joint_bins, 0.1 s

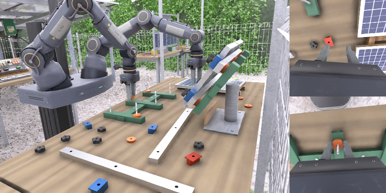R joints -25 58 16 101 -45 45 73, 384 61 54, 0 0 -100, -1 100 0, 31. L joints 9 61 2 47 -23 71 -15, 649 302 102, 0 0 -100, 26 97 0, 48. Torso joints 578. Base. Camera 990 -816 362, -49 82 -29, 86 50 -5

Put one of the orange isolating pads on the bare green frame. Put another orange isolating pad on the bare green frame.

128 130 127 128 128 127 128 97 128 128 128 128 128 128 128 111 128 128 128 128
